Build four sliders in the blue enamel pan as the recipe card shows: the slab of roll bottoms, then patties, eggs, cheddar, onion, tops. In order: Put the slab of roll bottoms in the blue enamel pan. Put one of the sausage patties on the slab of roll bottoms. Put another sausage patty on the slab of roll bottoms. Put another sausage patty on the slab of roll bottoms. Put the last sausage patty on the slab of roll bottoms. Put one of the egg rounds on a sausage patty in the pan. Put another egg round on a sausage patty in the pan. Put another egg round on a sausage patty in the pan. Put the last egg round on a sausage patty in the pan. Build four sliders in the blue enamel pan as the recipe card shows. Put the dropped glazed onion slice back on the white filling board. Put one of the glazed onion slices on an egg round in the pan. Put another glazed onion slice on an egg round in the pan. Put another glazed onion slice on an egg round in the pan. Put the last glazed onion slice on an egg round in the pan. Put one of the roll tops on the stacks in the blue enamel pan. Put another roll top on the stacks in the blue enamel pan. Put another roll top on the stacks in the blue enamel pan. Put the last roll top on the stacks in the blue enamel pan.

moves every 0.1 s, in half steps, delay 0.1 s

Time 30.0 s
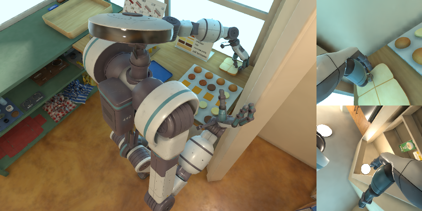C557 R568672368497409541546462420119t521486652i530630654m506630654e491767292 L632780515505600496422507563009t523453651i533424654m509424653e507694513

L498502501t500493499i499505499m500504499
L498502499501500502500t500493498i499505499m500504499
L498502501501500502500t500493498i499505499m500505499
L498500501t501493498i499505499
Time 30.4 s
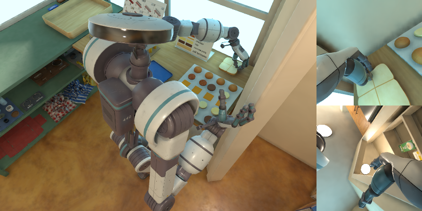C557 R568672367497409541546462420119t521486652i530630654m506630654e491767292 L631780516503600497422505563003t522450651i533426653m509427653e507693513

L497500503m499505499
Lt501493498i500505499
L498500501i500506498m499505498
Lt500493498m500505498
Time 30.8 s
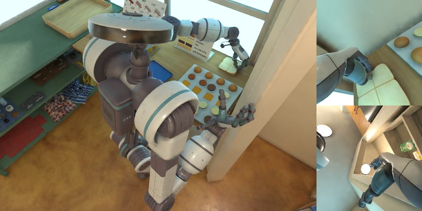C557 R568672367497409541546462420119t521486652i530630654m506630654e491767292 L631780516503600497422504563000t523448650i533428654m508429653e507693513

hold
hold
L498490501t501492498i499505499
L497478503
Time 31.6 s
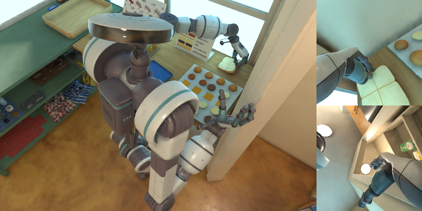C557 R568672368497409541546462420119t521486652i530630654m506630654e491767292 L629774517504600497422505562000t523447651i533429654m509431653e504690517

L486454513i499506498m499505498e480468522
L482448514i499507498m499505498e477464523
L478444519e472466526
L474446520m500505498e469470525
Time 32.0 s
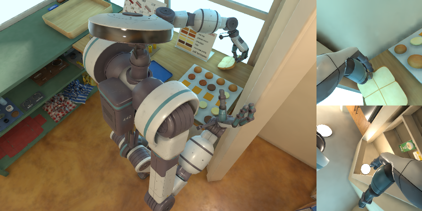C557 R568672367497409541546462420119t521486652i530630654m506630654e491767292 L626762520504600497422505562000t522448651i533430654m508432653e498682523

L469446525t501490496e464468526
L468436527m500505498e462464525
L472428521e467462524
L477424510e472460521
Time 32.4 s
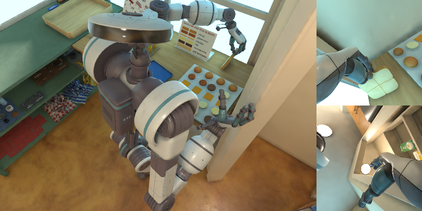C557 R568672368497409541546462420119t521486652i530630654m506630654e491767292 L620751525504600497422505562000t523448651i534431654m509432653e492677527

L481416503e473454518
L473418499e466456518
L449446497498502499500e444470524
L424476497e421486531
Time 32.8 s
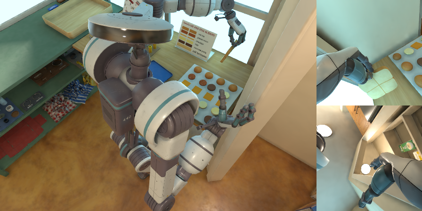C557 R569672367497409541546462420119t521486652i530630654m506630654e491767292 L612733525504600497422506563000t523448651i534431654m509432653e481666533

L412494497496502499500e411494532
L410496497497504497500e408498527
L410498495e409500522
L411496493496504499500e411498518
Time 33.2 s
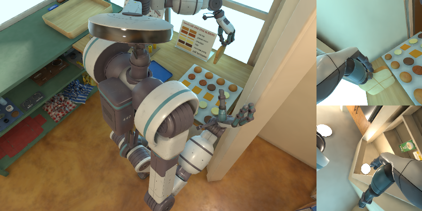C557 R568672368497409541546462420119t521486652i530630654m506630654e491767292 L596732525506600496423507564000t523448651i534431654m509432653e466665538

L411500493e412500514
L410502495496502499500e411502510
L410496495e410500505
L408498494496504499500e413500502
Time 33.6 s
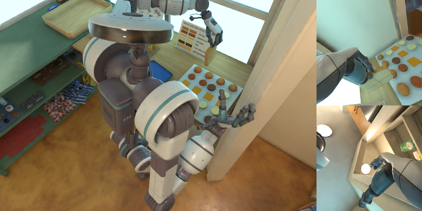C557 R568672367497409541546462420119t521486652i530630654m506630654e491767292 L577732523507600494425509565000t523448651i534431654m509432653e447665541

L409502493e413502500
L411500493498504499500e414500496
L412500495498504499500e413500492
L410500495496504499500e414498488
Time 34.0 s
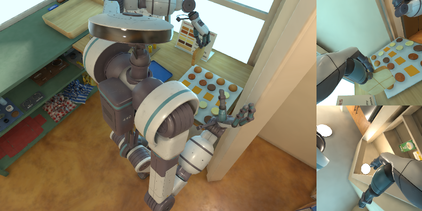C557 R568672367497409541546462420119t521486652i530630654m506630654e491767292 L557732522509599493426511567000t523448651i534431654m509432653e427665541

L408502494496502499500e413498485
L410500495496502499500e414498481
L410498495496504499500e417498478
L412498495
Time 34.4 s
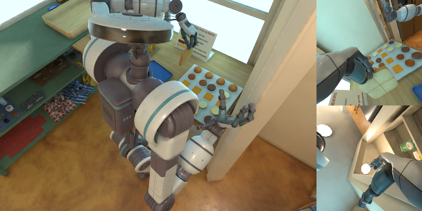C557 R568672368497409541546462420119t521486652i530630654m506630654e491767292 L538732520510599491428514568000t523448651i534431654m509432653e408665537

L411504493498502499500
L411500493498502499500
L410498495496504499500
L412500495
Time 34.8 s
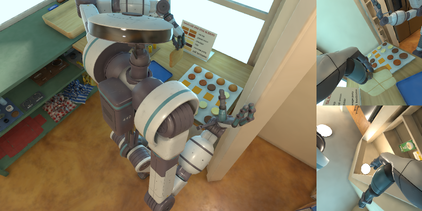C557 R568672368497409541546462420119t521486652i530630654m506630654e491767292 L519732519511599490429515569000t523448651i534431654m509432653e390664531

L412500495498504499500
L410500495498504499500
L410500495
L410498495496502499500
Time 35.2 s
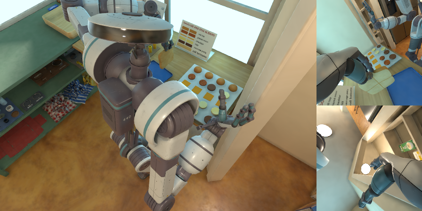C557 R568672368497409541546462420119t521486652i530630654m506630654e491767292 L498732517512599488431517570000t523448651i534431654m509432653e369661519

L412498495
L412502495498504499500e435490448
L419512495498504499500e448496453
L429524496
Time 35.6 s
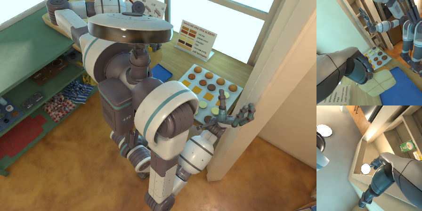C557 R568672367497409541546462420119t521486652i530630654m506630654e491767292 L479733516514598486433519571000t523448651i534431654m509432653e355659508

L457532499498502501500
L484540500
L501522502
L502506501
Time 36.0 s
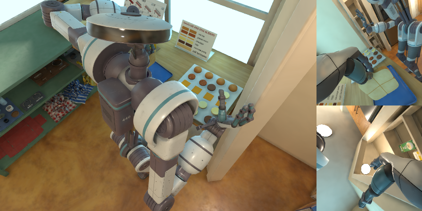C557 R568672368497409541546462420119t521486652i530630654m506630654e491767292 L473739516513598485433520572000t523448651i534431654m509432653e353658506

hold
hold
hold
hold
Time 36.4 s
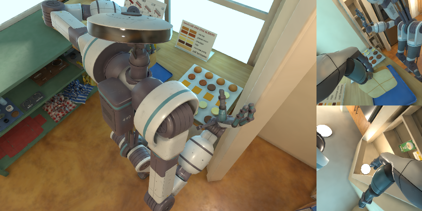C557 R568672367497409541546462420119t521486652i530630654m506630654e491767292 L473739516513598485433520572000t523448651i534431654m509432653e353658506

L502514499
L503528495500498500500
L504538491
L504538491
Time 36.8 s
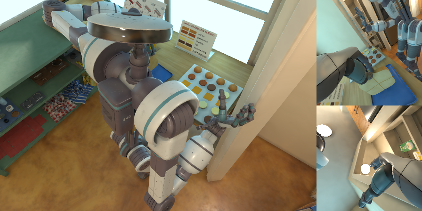C557 R568672368497409541546462420119t521486652i530630654m506630654e491767292 L474743515513598485433520571000t523448651i534431654m509432653e354658506

L507540487
L512538485502498501500
L520532478504500501500
L526528474505500503500
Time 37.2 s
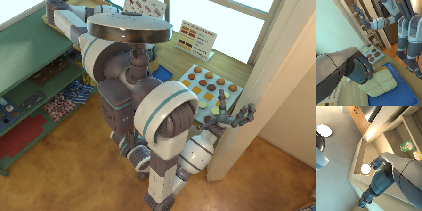C557 R568672368497409541546462420119t521486652i530630654m506630654e491767292 L476753511513598486432519571000t523448651i534431654m509432653e357659510

L527530470507500506500
L529532470507500506500
L529534470509500506500
L529538470510500509500
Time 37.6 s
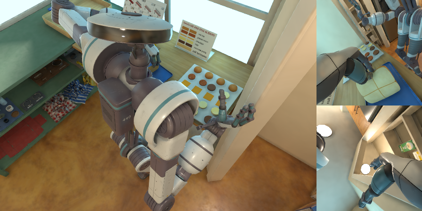C557 R568672367497409541546462419119t521486652i530630654m506630654e491767292 L482758506508599490432513572000t523448651i534431654m509432653e361661513

L526542472512500509500
L523546475512500509500
L520544478511500511500
L517544482512500509500
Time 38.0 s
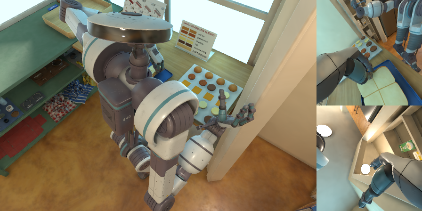C557 R568672368497409541546462419119t521486652i530630654m506630654e491767292 L487768501501600499431501573000t523448651i534431654m509432653e369664519

L512540487507500506500
L508534492
L505530495
L503528495
